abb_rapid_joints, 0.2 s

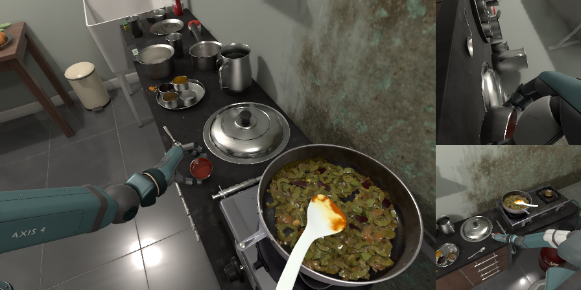R joints -75 24 115 -29 -36, 231 619 49, 49 48 -73, -25 88 41, 50, tips 15 12 125, 21 77 126, 4 78 126. Torso joints 477. Camera 482 286 589, -32 58 -74, 92 38 -10
MoveAbsJ [-75.2,24.1,114.7,-29.3,-35.5], vmax, fine, tool0;
g_MoveTo 50.2;
Set_thumb [15.4,12.0,124.6];
Set_index [20.7,76.7,125.8];
Set_middle [3.7,77.7,125.7];
Set_torso [476.8];

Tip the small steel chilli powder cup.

MoveAbsJ [-74.5,24.9,116.5,-36.7,-28.0], vmax, fine, tool0;
g_MoveTo 35.2;
Set_thumb [16.3,33.1,121.7];
Set_index [20.3,62.3,123.5];
Set_middle [4.0,69.5,124.1];
